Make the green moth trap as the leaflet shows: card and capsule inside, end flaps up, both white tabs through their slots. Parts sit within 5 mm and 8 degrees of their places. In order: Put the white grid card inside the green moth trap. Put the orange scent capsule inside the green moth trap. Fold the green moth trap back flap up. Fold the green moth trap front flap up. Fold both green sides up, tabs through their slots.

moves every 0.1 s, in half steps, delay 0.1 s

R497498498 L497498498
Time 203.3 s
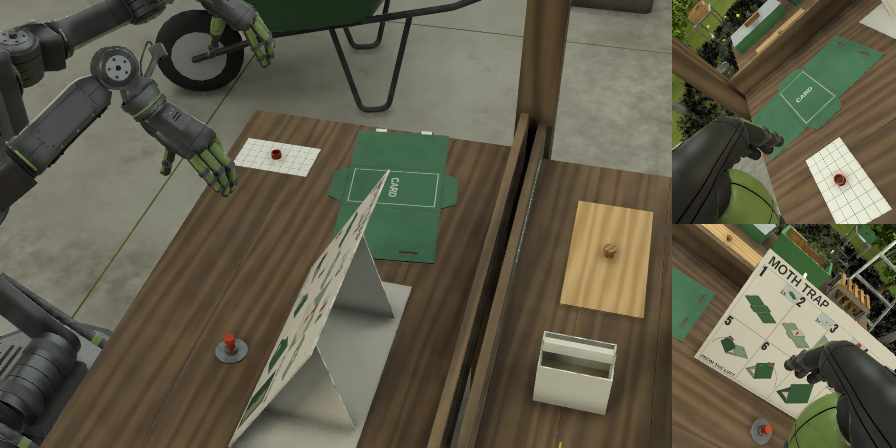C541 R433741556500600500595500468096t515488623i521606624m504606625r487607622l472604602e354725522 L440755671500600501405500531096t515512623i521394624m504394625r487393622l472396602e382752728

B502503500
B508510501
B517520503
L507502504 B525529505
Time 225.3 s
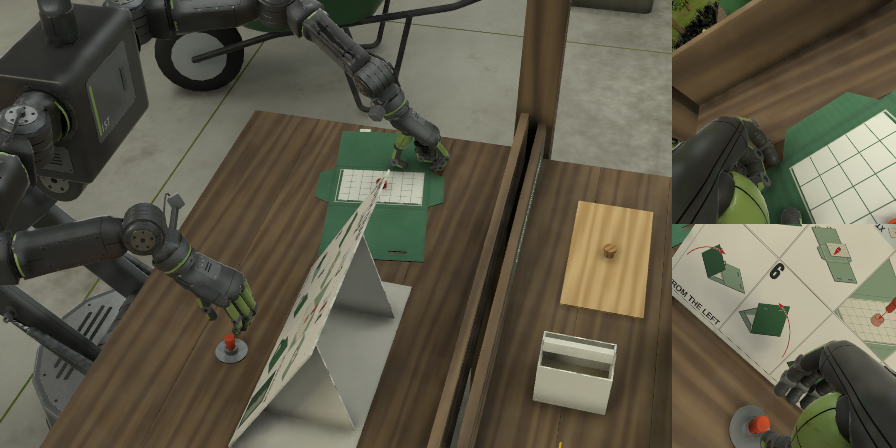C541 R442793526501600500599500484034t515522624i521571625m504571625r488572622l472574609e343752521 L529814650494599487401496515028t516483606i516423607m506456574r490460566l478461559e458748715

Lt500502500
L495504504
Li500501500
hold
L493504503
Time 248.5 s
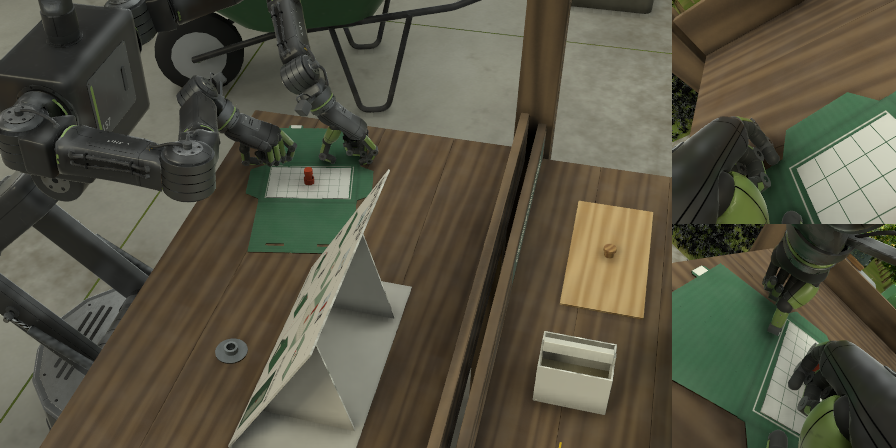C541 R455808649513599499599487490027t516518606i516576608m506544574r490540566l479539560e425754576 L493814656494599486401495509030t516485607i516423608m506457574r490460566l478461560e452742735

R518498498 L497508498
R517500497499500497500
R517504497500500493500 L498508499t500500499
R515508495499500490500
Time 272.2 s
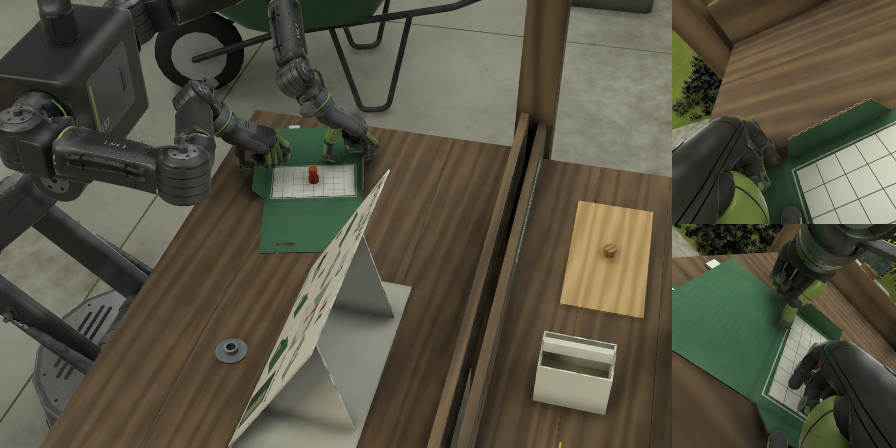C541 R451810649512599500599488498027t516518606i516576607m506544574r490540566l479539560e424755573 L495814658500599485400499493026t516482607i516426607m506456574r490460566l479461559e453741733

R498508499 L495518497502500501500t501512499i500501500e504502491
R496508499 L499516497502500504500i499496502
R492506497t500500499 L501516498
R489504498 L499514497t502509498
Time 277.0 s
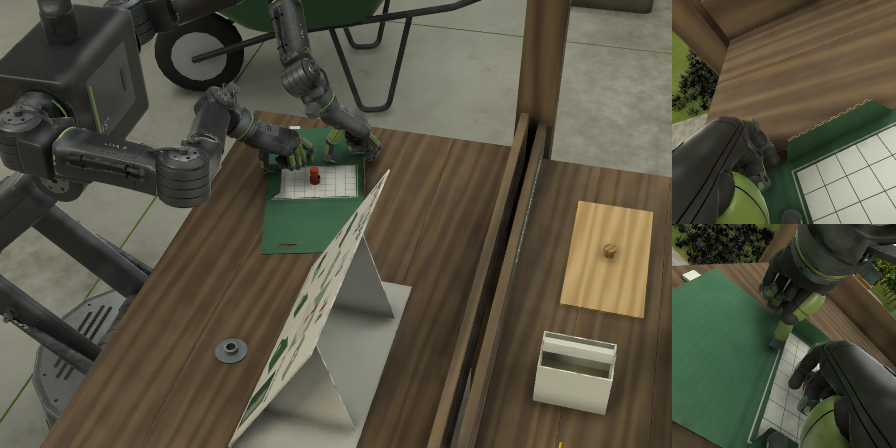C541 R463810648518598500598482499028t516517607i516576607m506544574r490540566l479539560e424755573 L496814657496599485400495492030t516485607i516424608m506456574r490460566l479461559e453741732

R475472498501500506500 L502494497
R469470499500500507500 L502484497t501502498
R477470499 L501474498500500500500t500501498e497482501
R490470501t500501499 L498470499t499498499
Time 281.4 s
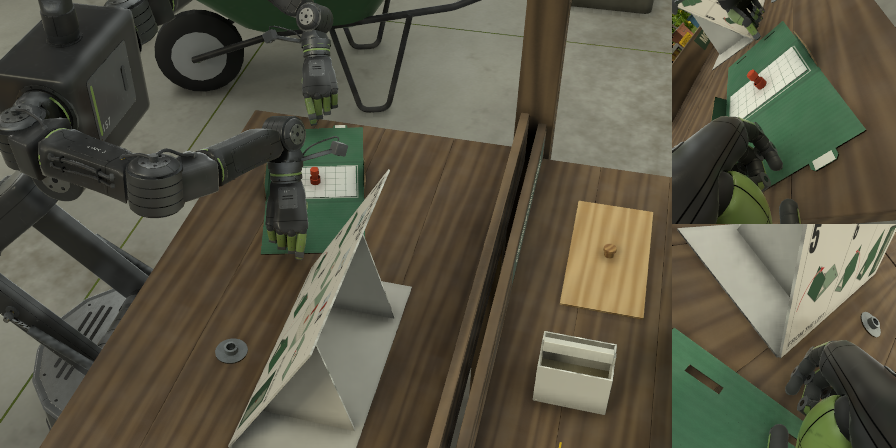C541 R470811587500599511503511401017t516524607i517570608m506544575r490540566l479539560e415746556 L475811693500600491495509599017t517475606i517430607m506457575r490460566l479461559e424748771

R498500499
R499508502
R498516503 L497500498503500499500
R496518502
R496514502 L497500498
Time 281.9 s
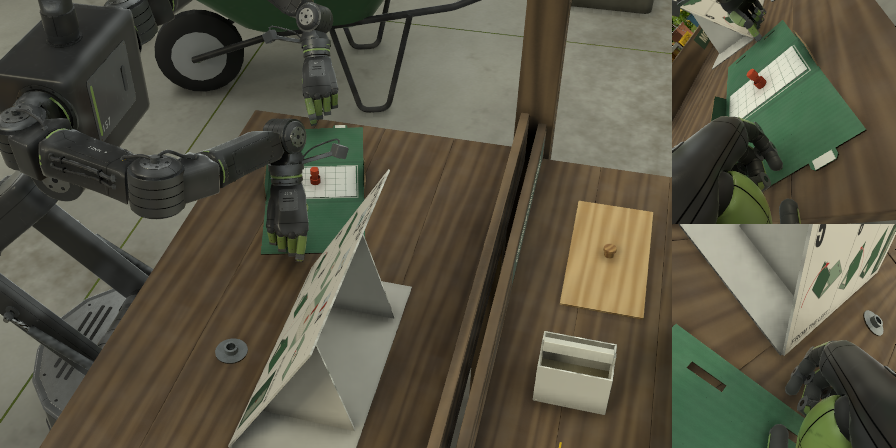C541 R470813588500599511503511401017t516524607i517570608m506544575r490540566l479539560e415748556 L475811693501600492495508600017t517475606i517430607m506457575r490460566l479461559e424748771

R497506508 L497502498
R497504515500498500500 L498506496
R499504521 L499508494
R499504523 L499512494
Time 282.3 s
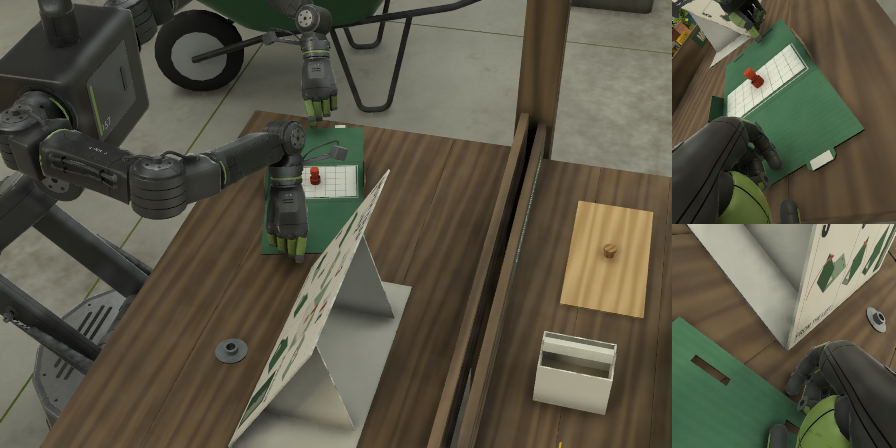C541 R470814590500600509504509401018t516524607i517570607m506544575r490540566l479539560e417748558 L474813693501600492495508600017t517475606i517430607m506457575r490460566l479461559e424748771

R498504525i500499501e511496519 L498512496
R496504524e511494519 L499510494
R497504522e510490518 L498506492
R498504518e507492514 L499502487
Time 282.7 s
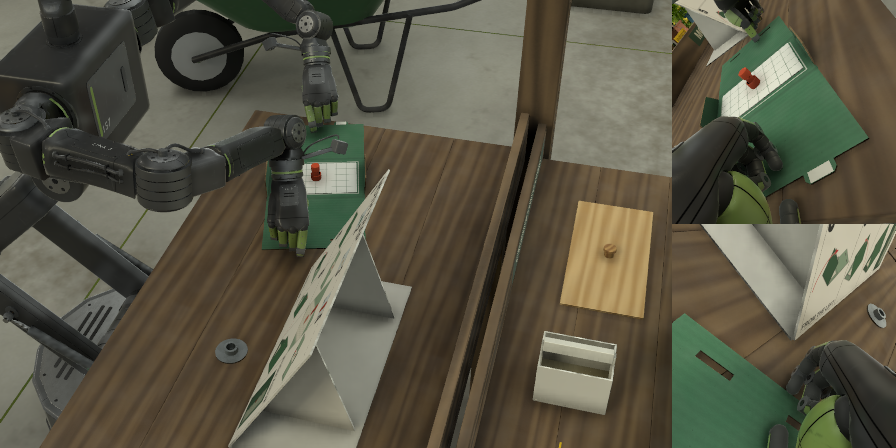C541 R470814595500600509504509401018t516524607i517570607m506544575r490540566l479539560e419746562 L475815692501600492495508600017t517475606i517430607m506457575r490460566l479461559e425749770

R497504515i500498502e505494510 L497500486t500501501
R497502512e507498512 L497500486i499500501
R498500511 L498498489
R497500508 L497496491
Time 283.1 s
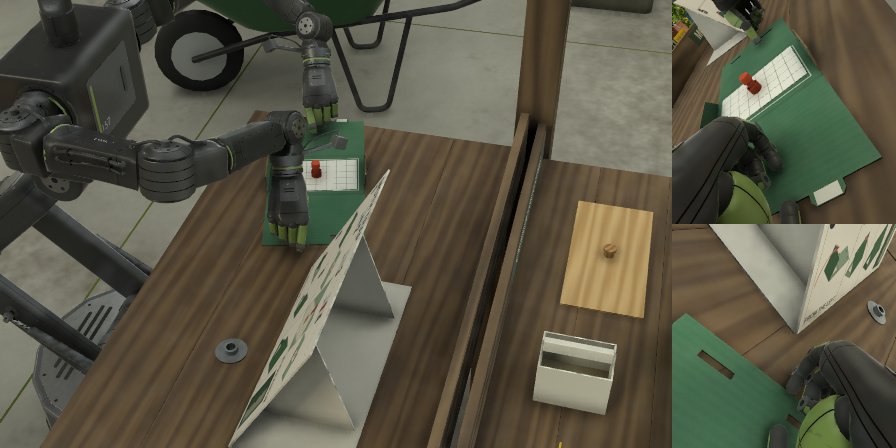C541 R470813597500600509504509400019t516524607i517572609m506544575r490540566l479539560e419745563 L475815690501600492495508600019t517477607i517430608m506457575r490460566l479461559e427748769

R497498508i501495499 L497492493t500498500
R497494505i501494499 L497490493
R496490507497500501500t500501499i501493498 L497486493503502499500t500497499
R496484507493500500500i501492497e507480519 L497484493507502500500t500496498
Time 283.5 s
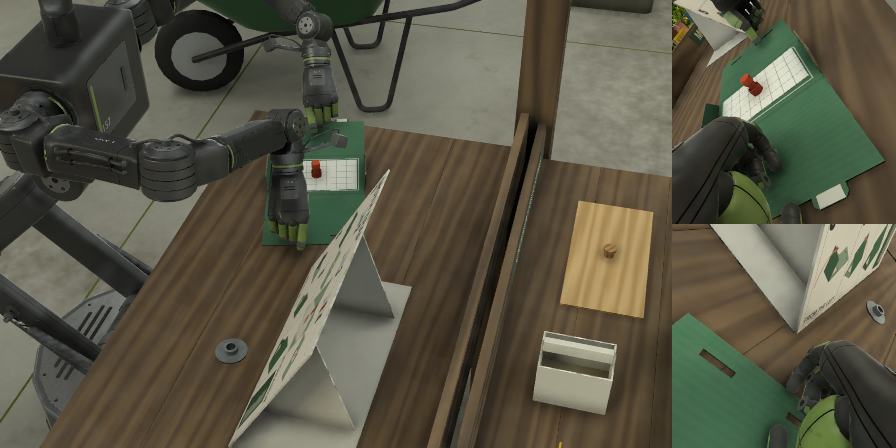C541 R470813597500600509504509401019t517524607i516573610m506544575r490540566l479539560e420744564 L475814690500600492495508600020t517479608i517431608m506457575r490460566l479461559e427748769

R499474509491498499500i501492497e509464527 L495476492510500499500t500495498
R500464512488498500500i501491497 L495470490512500500500t500494497
R497456515486500500500i501491496 L495462485516500501500
R497452519484500499500i502490496 L499458480519500500500t500493497e521464478
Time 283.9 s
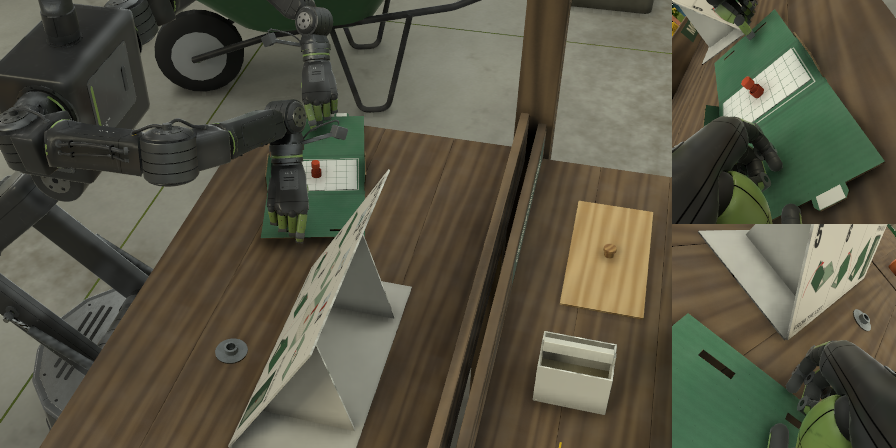C541 R470807598500600500504501400018t517525606i516573609m506544575r490540566l479539560e421737569 L475809689500600501495499600020t517479608i517431608m506457575r490460566l479461559e429745767

R499446528479498499500e512454558 L498452475522500500500t500492497
R499442535477498499500i502489495e509436575 L496450469523500501500t500492496
R500442543i502489495e504440572 L496452462519502500500t500491496
R499446549496500499500i502489495e501464553 L497454457513502502500t501491496
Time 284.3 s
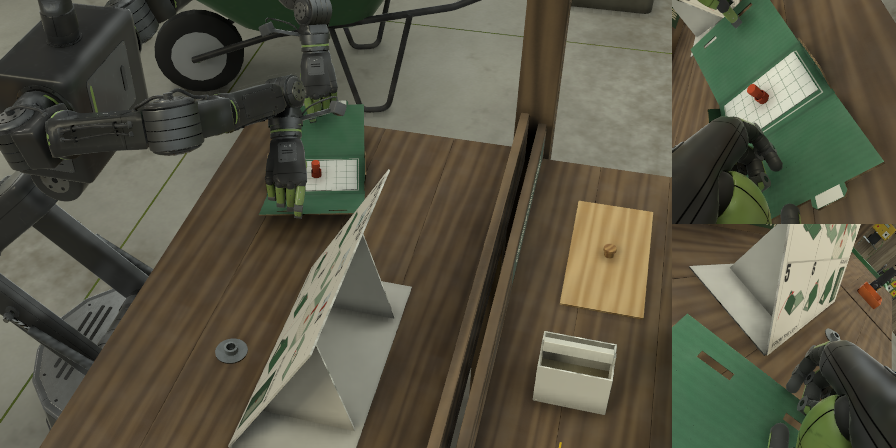C541 R470793603501599485503485401018t517525606i517572608m506544575r490540566l479539560e422726581 L475798685500598518495482598020t516479607i517431608m506457575r490460566l479461559e435736760

R500450555i502488496e507492540 L496456452507500500500t501490496
R501464550e510514528 L498468456
R500498514i501490498e506514506 L497496486t501491497
R499530476i501491499e497500486 L499522521499500502500t501492499
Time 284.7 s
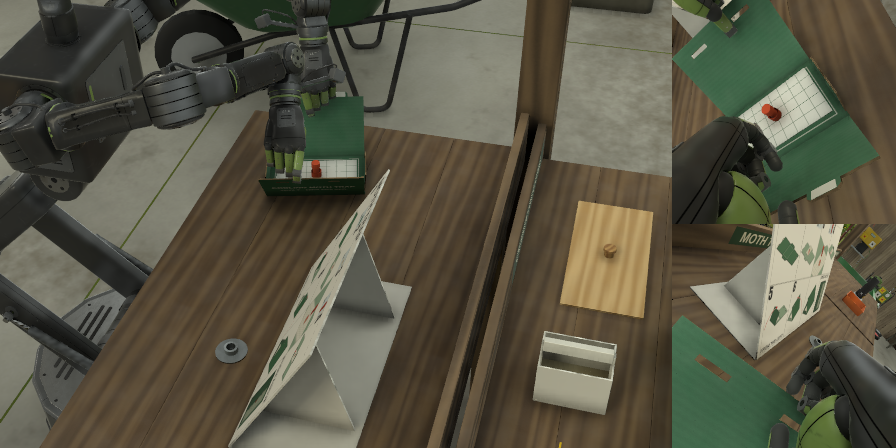C541 R470785610501599484502484401016t516525606i518568605m506544575r490540566l479539560e423725586 L474791679500598521495479598016t516475603i517431608m506457575r490460566l479461559e438731755

R498550458e494496480 L500540536496500502500t502493500
R498556458i501493500e496506476 L499544538492500502500t502494501
R499550466508498503500 L496540531488500500500t501494501
R499538473513498502500i501493499 L497528522487502498500t501495500
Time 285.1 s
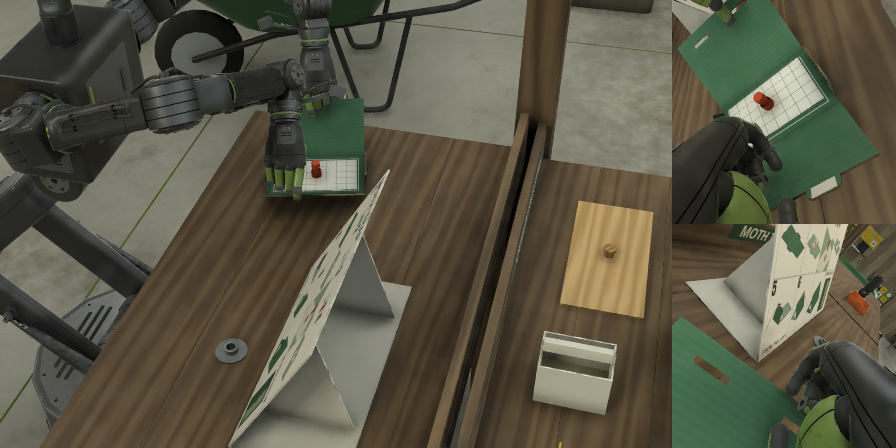C541 R470794602501599485503485401016t516525606i517568607m506544575r490540566l479539560e422726580 L475798686499599517495483598015t517474605i517431608m506457575r490460566l479461559e433737762

R497520479512498500500 L498514518489502498500t501495500
R495506482507496500500i500495499 L496502517494498498500t501496500
R497490486504484501500i500498499 L497488515497484501500t500499500
R502480487502472501500t500496500i499507501 L498478513498470499500t499509502i500495500
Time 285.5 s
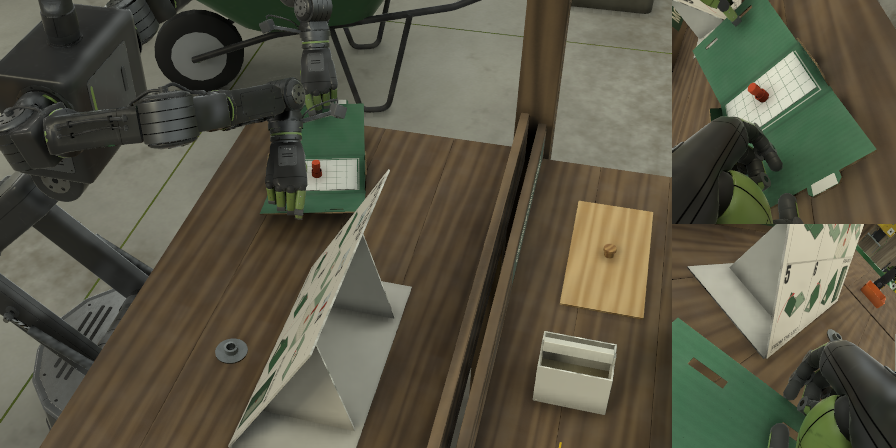C541 R470798597501600492509492401013t516525606i518562606m506543574r490540566l479539560e420726573 L475801690499599510491490599011t518470606i517431608m506457575r490460566l479461559e429740767

R502480489502464501500t499493500i498513501 L498480511498464496500t497512501i499493499
R502486489502464501500i498513501 L499486509497464498500t498511500
R502494489502464501500t500496500 L501492510498464499500t499506500
R505498489502464501500 L502496511499464497500i500499500
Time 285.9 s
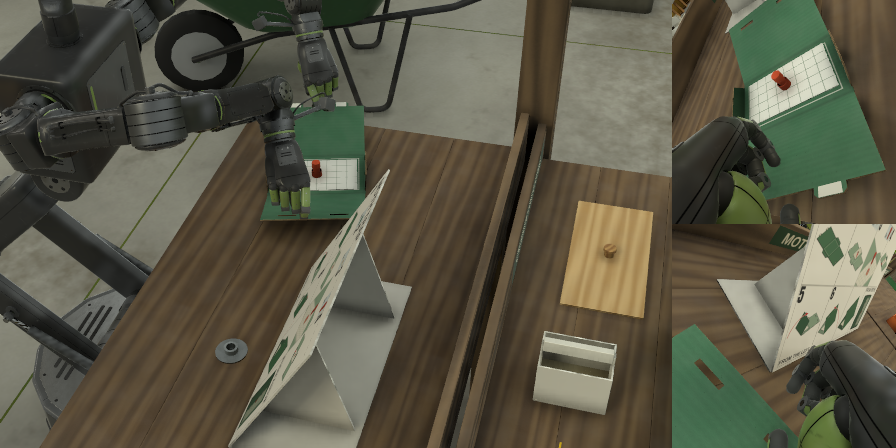C541 R471795596501600493532493405025t516519606i516575607m506544575r490540566l479539560e415723567 L475798693498600508467492594026t516481606i516424607m506457575r490460566l479461559e423741771

R504498491502464501500 L501498510499464497500
R502498489502464501500 L499498509498464499500
R502498489502464501500 L499498509498466499500
R502498489502464501500 L500498512498466499500
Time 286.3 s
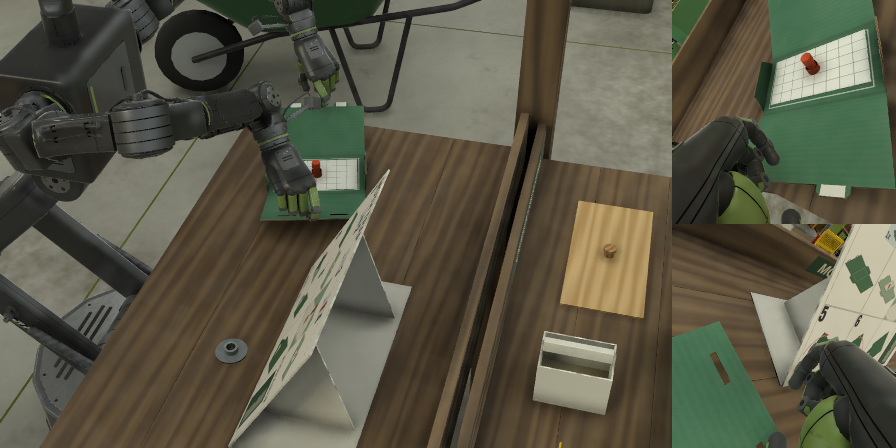C541 R472795594502600494557494418027t516518606i516576607m506544575r490540566l479539560e411722560 L475798695498600507443493582028t516483607i516424607m506457575r490460566l479461559e420743773

R502498489502464501500 L500498512499464497500
R504498491503466502500 L499496509499464497500
R504498491503466502500 L499496509498464499500
R504498491502464501500 L501498510498464499500
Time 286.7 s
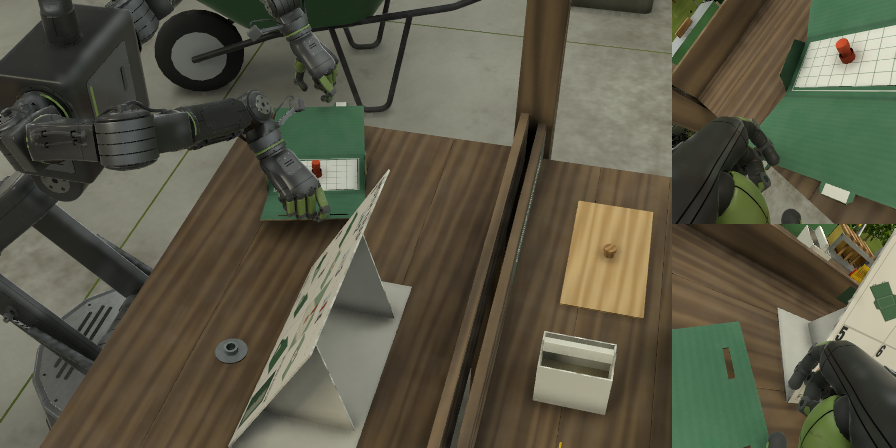C541 R473795592502600496577496436027t516518606i516576607m506544575r490540566l479539560e406723552 L476798698498600505423495563028t516483607i516424607m506457575r490460566l479461559e418744775

R502498489502464501500 L501498510499464497500
R502498489502464501500 L499498509498464496500
R502502489502464501500 L499502509497464498500e502496497
R504508491503464502500 L498506511498464499500e505492496
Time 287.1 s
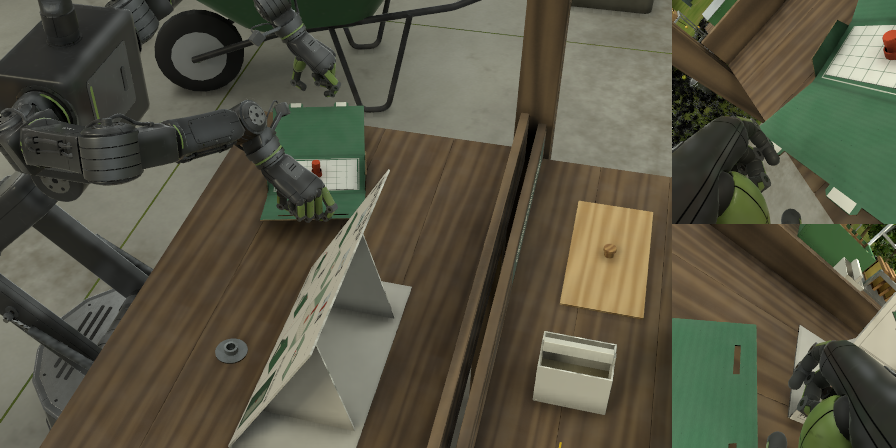C541 R474795590501600497592498460027t516518606i516576607m506544575r490540566l479539560e401724546 L476798700499600502408498540028t516483607i516424607m506457575r490460566l479461559e417745775

R504516493503464502500 L500512507498464499500
R503524495503464499500 L499522504498464499500
R503530499503466499500 L500526500499464497500
R502530504502468501500 L499526494499466497500
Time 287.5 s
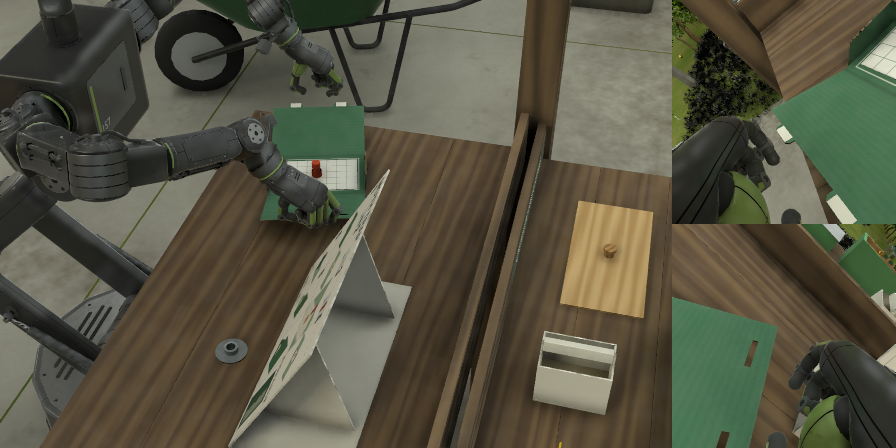C541 R476799589501600499599499486027t516518606i516576607m506544575r490540566l479539560e398729541 L477802702499600501401499513028t516483607i516424607m506457575r490460566l479461559e421744773

R500528507502480501500e504510501 L497524491500480500500
R499522509e508504505 L497520491
R497510508e507504504 L497510493
R496502502500500500500e501506498
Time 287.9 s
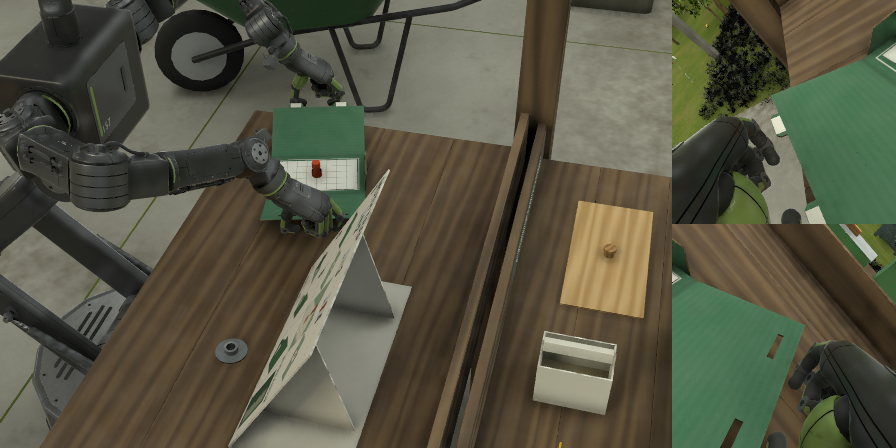C541 R476805590500600500600500498027t516518606i516576607m506544575r490540566l479539560e399731541 L477807700499600501400499501028t516483607i516424607m506457575r490460566l479461559e425743770

Re500500500
R498498499
hold
hold
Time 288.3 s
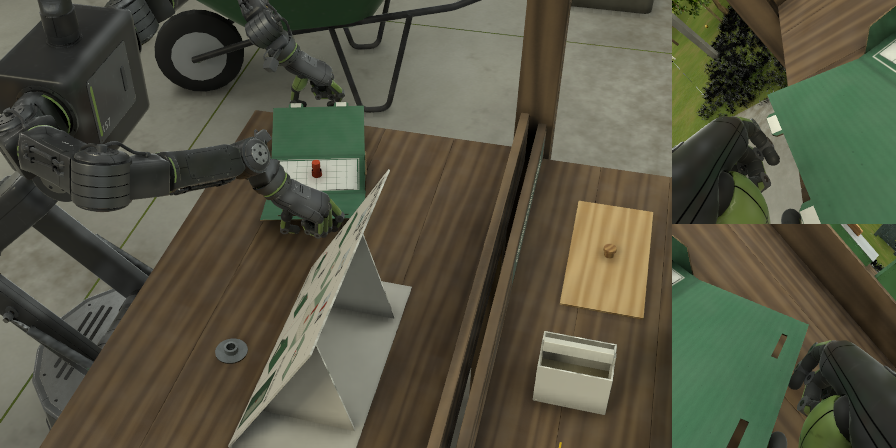C541 R476805591500600500600500498027t516518606i516576607m506544575r490540566l479539560e399731541 L477807700499600501400499501028t516483607i516424607m506457575r490460566l479461559e425743770

hold
R497470498
R498446503500498500500 L498498499
R504450538501484498500
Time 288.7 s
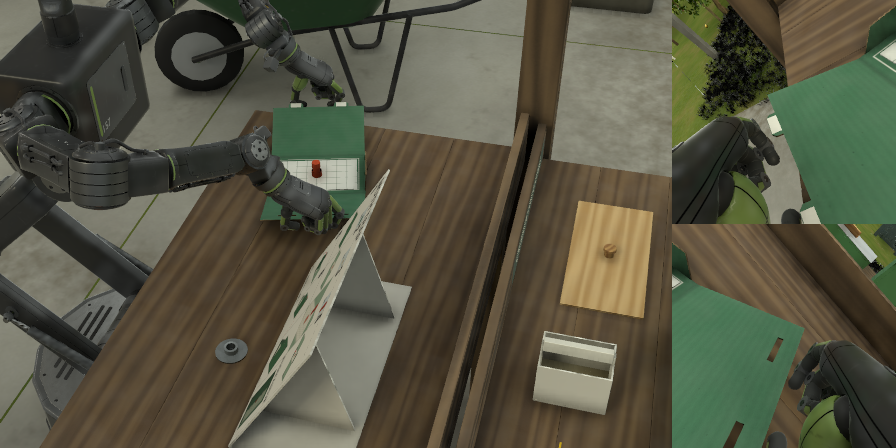C541 R476800591500600500600500499027t516518606i516576607m506544575r490540566l479539560e397728541 L477807700499600501400499501028t516483607i516424607m506457575r490460566l479461559e425743770

R511470579502472497500
R515488598501468496500
R515500601501466496500
R515506601502466497500
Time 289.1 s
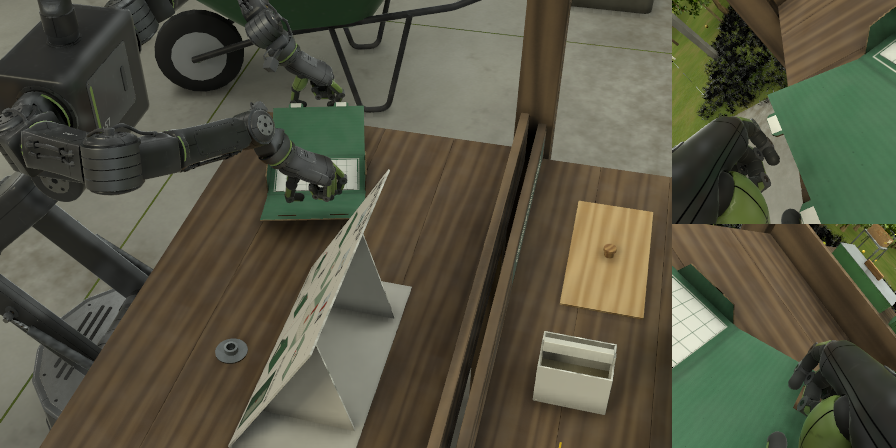C541 R479797610502600501597498522027t516518606i516576607m506544575r490540566l479539560e405728549 L477807700499600501400499501028t516483607i516424607m506457575r490460566l479461559e425743770

R514508602502468497500e548508555
R513512601502470497500e547510559
R513518594501472496500
R509532575501480498500
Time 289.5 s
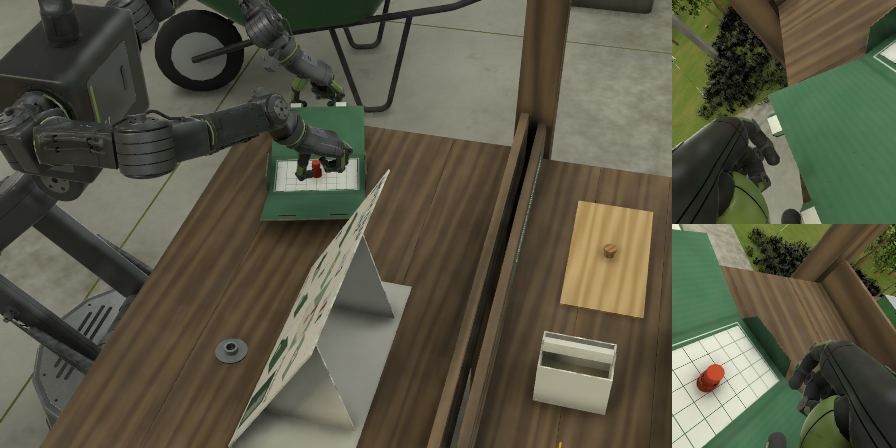C541 R483800633504600502590496544027t516518606i516576607m506544575r490540566l479539560e416730562 L477807700499600501400499501028t516483607i516424607m506457575r490460566l479461559e425743770

R502542552501490498500
R500548533501496498500
R498548525
R497532515
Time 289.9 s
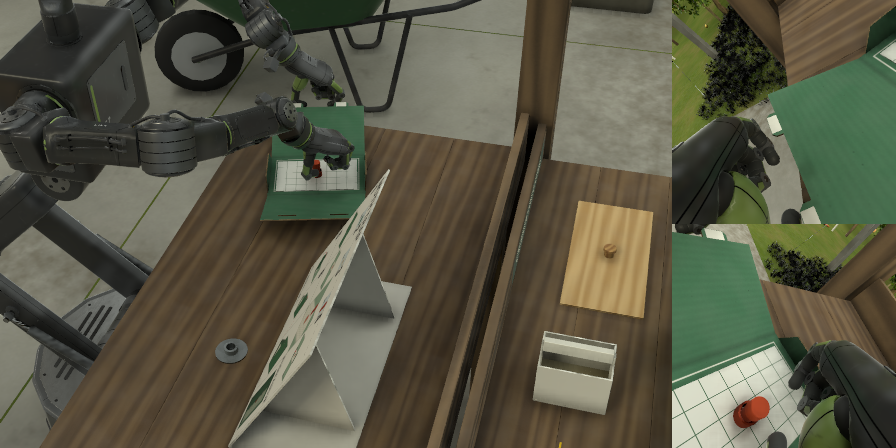C541 R484811643504600502587495549027t516518606i516576607m506544575r490540566l479539560e421737569 L477807700499600501400499501028t516483607i516424607m506457575r490460566l479461559e425743770

hold
hold
hold
hold
R499498502
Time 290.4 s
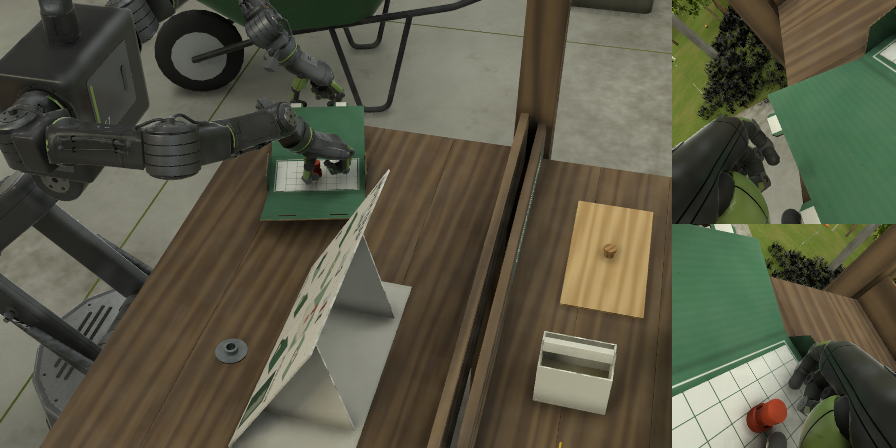C541 R484812643504600502587495549027t516518606i516576607m506544575r490540566l479539560e421738569 L477807700499600501400499501028t516483607i516424607m506457575r490460566l479461559e425743770

R498500506
R498500506
R499498504
R498496503
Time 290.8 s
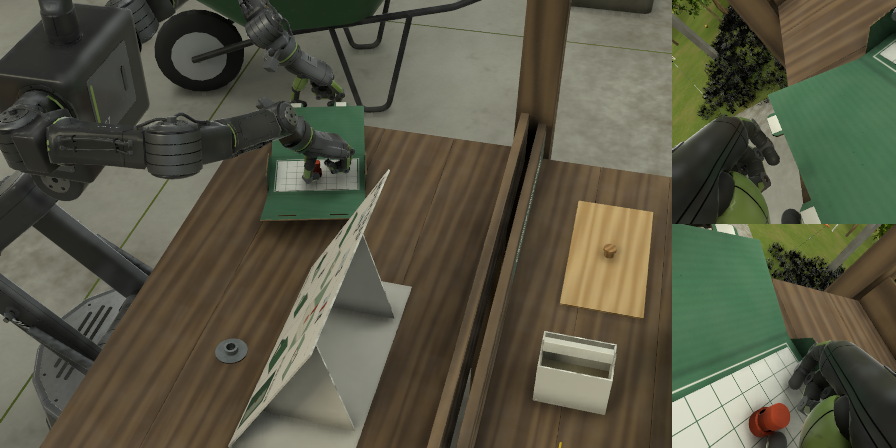C541 R484812644504600502587495549027t516518606i516576607m506544575r490540566l479539560e422739570 L477807700499600501400499501028t516483607i516424607m506457575r490460566l479461559e425743770

R498498503
hold
hold
hold
R498492492
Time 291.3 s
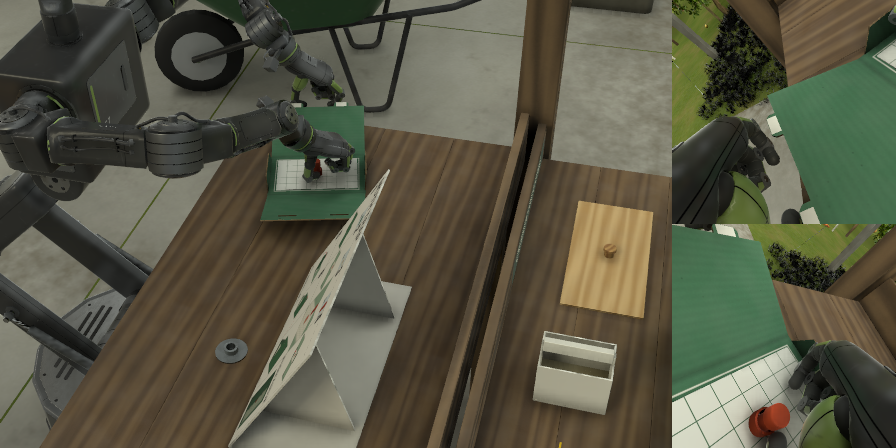C541 R484812645504600502587495549027t516518606i516576607m506544575r490540566l479539560e422739571 L477807700499600501400499501028t516483607i516424607m506457575r490460566l479461559e425743770

R497482483
R498468475
R496456469501500498500
R495450463501502498500
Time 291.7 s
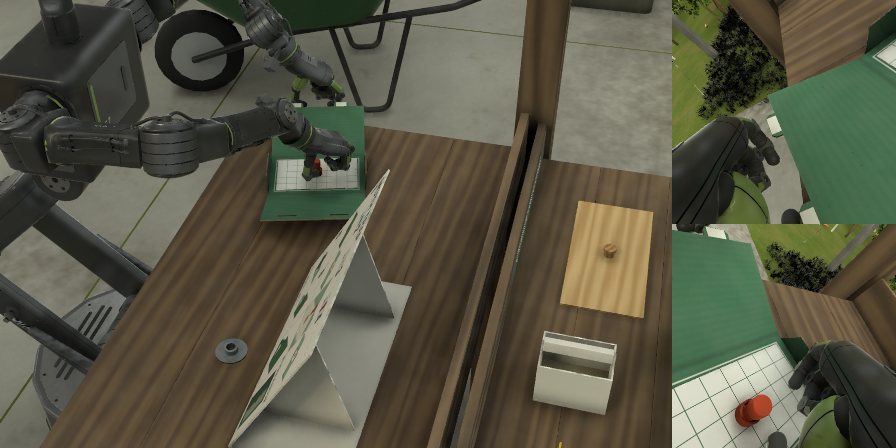C541 R484806640505600503587494549027t516518606i516576607m506544575r490540566l479539560e419735567 L477807700499600501400499501028t516483607i516424607m506457575r490460566l479461559e425743770

R493452455500508500500
R490460431501516503500e467468459
R485472409499524504500
R481478397498530503500
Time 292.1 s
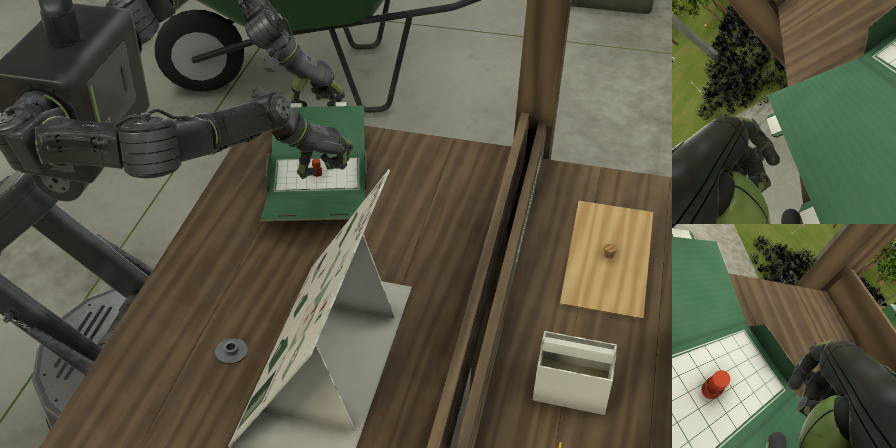C541 R482797623504600502593496535027t516518606i516576607m506544575r490540566l479539560e412729557 L477807700499600501400499501028t516483607i516424607m506457575r490460566l479461559e425743770

R481482394498532503500
R482486393499534504500
R481492394499534504500
R483502398498534503500
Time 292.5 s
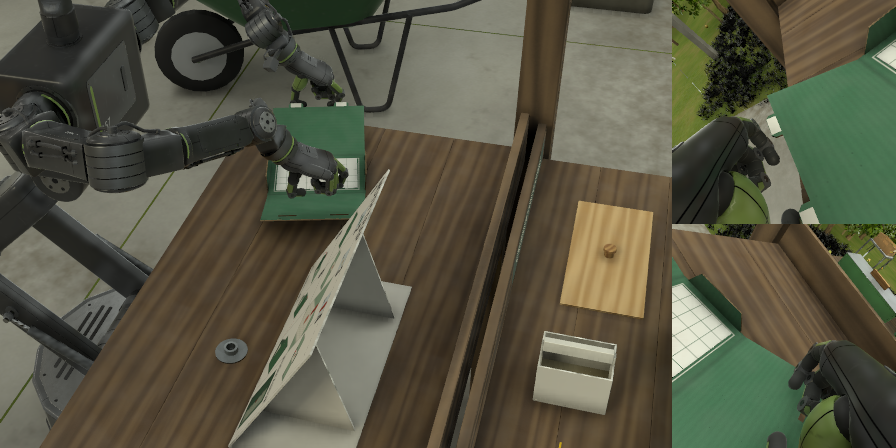C541 R478795602502600501599498513027t516518606i516576607m506544575r490540566l479539560e401727545 L477807700499600501400499501028t516483607i516424607m506457575r490460566l479461559e425743770

R488514409498532503500e468500472
R494526443499520502500
R496536481
R498538503
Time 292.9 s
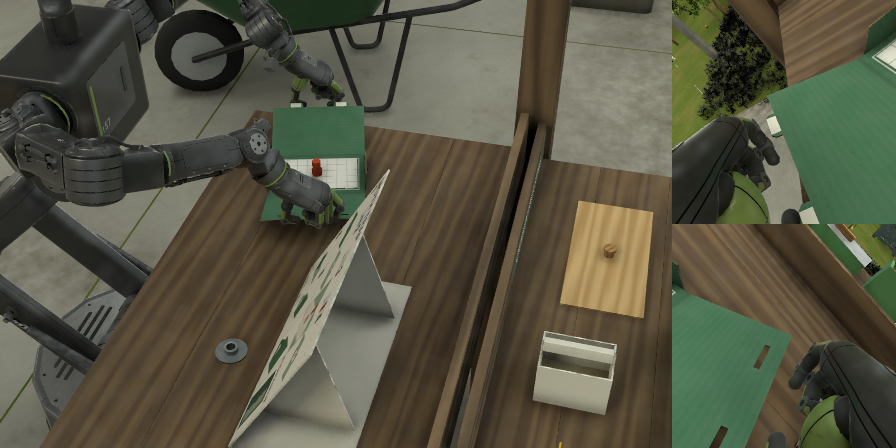C541 R476801589500600501600500498027t516518606i516576607m506544575r490540566l479539560e397729541 L477807700499600501400499501028t516483607i516424607m506457575r490460566l479461559e425743770

R499530509
hold
R497502501
hold
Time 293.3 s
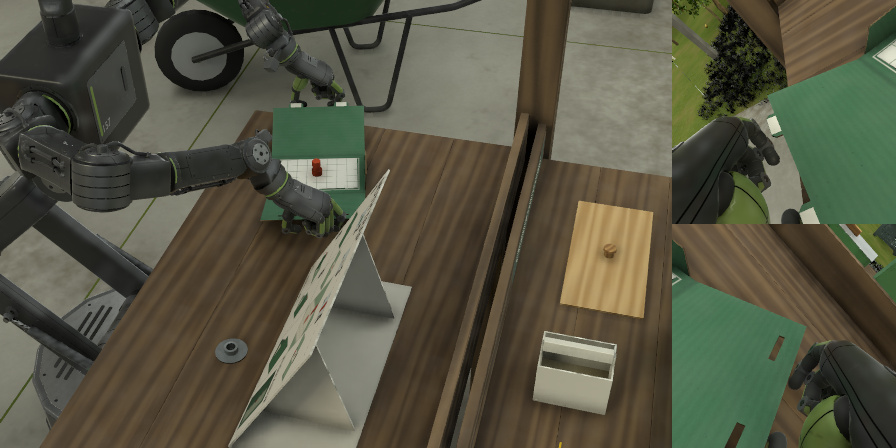C541 R477805590500600500600500498027t516518606i516576607m506544575r490540566l479539560e399731541 L477807700499600501400499501028t516483607i516424607m506457575r490460566l479461559e425743770

hold
R498498511 L501494491498498499500
R497494519 L505490482
R497480522 L504480479498500499500
R499466523502500501500 L500468478
